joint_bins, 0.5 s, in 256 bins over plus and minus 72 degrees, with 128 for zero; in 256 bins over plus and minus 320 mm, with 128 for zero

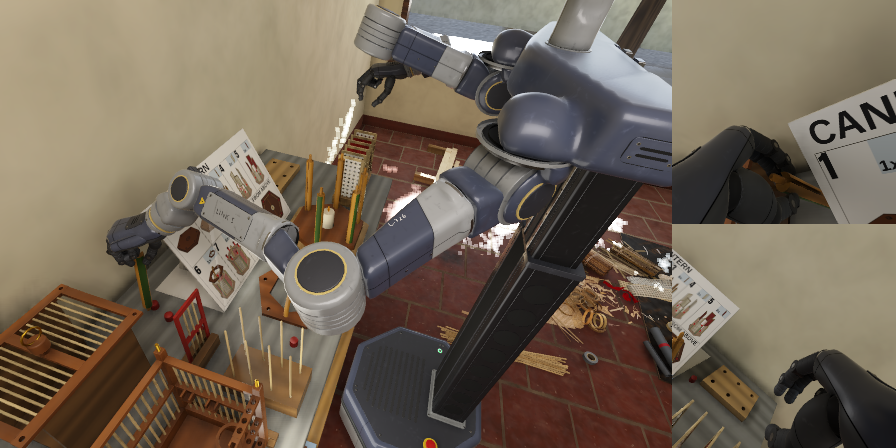R joints -7 106 97 123 -52 -110 -122, 409 -361 336, 36 7 -93, 91 19 36, 30, tips 15 24 124, 24 70 125, 6 69 125, -10 40 66, -21 39 60. L joints 44 73 -87 65 36 -53 58, 694 337 191, 17 4 -98, -91 -38 -17, 13, tips 15 -33 124, 24 -63 125, 6 -58 125, -10 -43 56, -22 -42 51. Torso joints 660. Base. Camera 209 693 735, 18 -74 -65, -95 -31 9

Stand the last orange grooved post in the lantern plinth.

128 128 128 128 128 128 128 80 128 128 128 128 128 128 128 128 128 128 128 128 128 128 128 129 129 129 129 129 126 127 0 128 128 128 128 128 128 128 128 128 128 128 128 128 128 128 128 128 128 128
